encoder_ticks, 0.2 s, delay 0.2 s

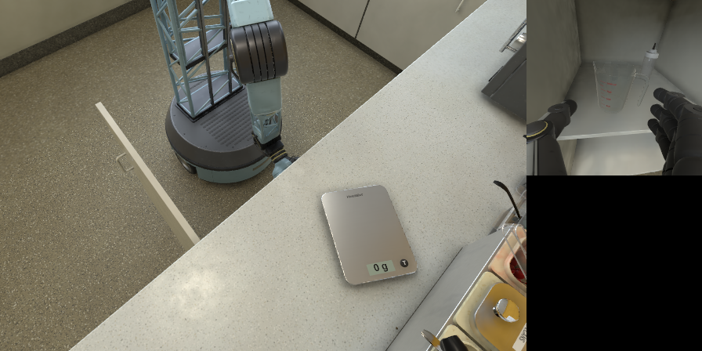R joints 32 96 8 101 -19 -85 73, 699 -195 126, 94 -16 -30, -15 -99 5, 128, tips 0 -77 176, 30 74 178, 0 74 178, -30 74 178. Torso joints 562. Camera 885 -668 1157, -31 37 -88, 69 72 5
2410,3140,2140,3194,1827,1077,2880,128,0,-77,176,30,74,178,0,74,178,-30,74,178,562

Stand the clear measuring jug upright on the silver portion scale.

2397,3247,2204,3084,1881,986,2867,128,0,-77,176,30,74,178,0,74,178,-30,74,178,563
